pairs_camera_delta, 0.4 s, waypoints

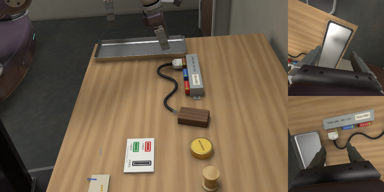R 75 -197 1085, 34 74 58, -4 62 -78, 66. L -132 -330 1185, 9 78 62, -12 -61 79, 94. Camera 1453, -9 -78 -62

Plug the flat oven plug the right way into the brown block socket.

R: position x=-4 y=-3 z=-4 rotation rx=+0.0 ry=-0.6 rz=+0.7 | L: position x=+0 y=+0 z=+0
